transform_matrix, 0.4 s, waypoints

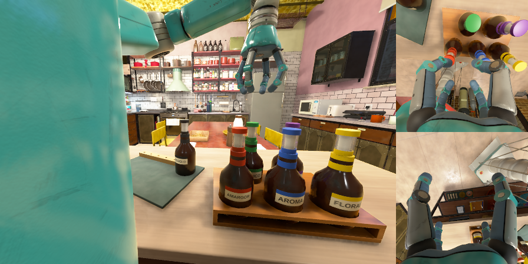R 306 -297 304, 0 0 -100, 0 100 0, 126, tips 0 -73 123, 72 0 123, 0 72 123, -72 0 123. L 427 297 335, 0 0 -100, 98 21 0, 50, tips 0 32 123, 32 0 123, 0 -32 123, -32 0 123. Base. Head 59 12. Camera 125 80 295, 51 84 -20, 86 -52 0
right matrix: -1.000 0.002 0.000 0.306 0.002 1.000 0.002 -0.297 0.000 0.002 -1.000 0.304; gripper: 0.126; thumb: 0.000 -0.073 0.123; index: 0.072 0.000 0.123; middle: 0.000 0.072 0.123; ring: -0.072 0.000 0.123
left matrix: -0.211 0.977 -0.001 0.427 0.977 0.211 -0.005 0.297 -0.004 -0.002 -1.000 0.335; gripper: 0.050; thumb: 0.000 0.032 0.123; index: 0.032 0.000 0.123; middle: 0.000 -0.032 0.123; ring: -0.032 0.000 0.123
base: 0.000 0.000 0.000
head: 1.028 0.202

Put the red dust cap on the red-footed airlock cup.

left matrix: -0.212 0.977 0.002 0.426 0.977 0.212 -0.005 0.299 -0.006 0.000 -1.000 0.334; gripper: 0.051; thumb: 0.000 0.032 0.122
